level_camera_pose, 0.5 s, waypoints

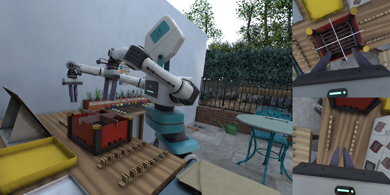R -529 218 1063, 11 99 -8, -62 0 -78, 16. L -217 140 851, -9 99 -7, -61 0 79, 88. Base. Camera 387, 1 14 99, 100 -7 0
R368554516511599492438500422016 L446535463491599493439500579088 B500500500

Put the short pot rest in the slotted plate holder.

R368555516 L442550458487598484422500563028
